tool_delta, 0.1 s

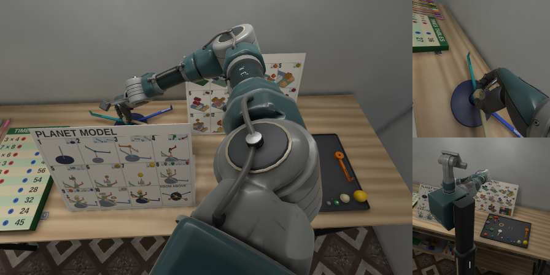R -320 627 481, -17 97 -14, -66 -1 75, 22, tips 15 28 124, 24 64 125, 6 67 125, -10 43 56, -22 42 51. Base. Head -62 58. Camera 694, 0 85 53, 100 0 0

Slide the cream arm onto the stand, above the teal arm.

R500501500500500500501t500499500i500501500m500501500r500500500l501500500 B500500500
